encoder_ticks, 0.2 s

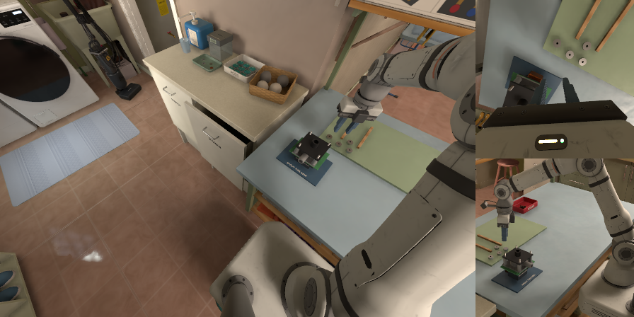R joints -23 24 97 0 59 -10, 550 210 148, -1 0 -100, 54 -84 -1, 32. Torso joints 489. Base. Camera -26 198 626, 38 37 -85, 69 -72 0
1785,2321,3151,2052,2724,1937,32,489,0,0,2048

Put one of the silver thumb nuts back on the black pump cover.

1814,2385,3119,2048,2685,1677,32,489,0,0,2048
